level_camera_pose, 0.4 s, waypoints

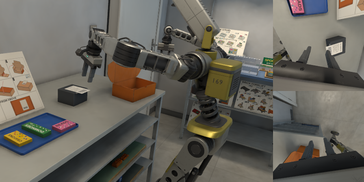R 226 348 1791, 0 100 0, 99 0 -11, 35. L -202 351 1219, -20 97 14, -61 -23 76, 50. Base. Camera 540, 3 31 95, 100 -10 0
R556587698500600500599500489035 L449588555480597514439477576050 B500500500

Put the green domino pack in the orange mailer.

R556587698499600501599501490035 L438593538482598511408479532057 B500500499
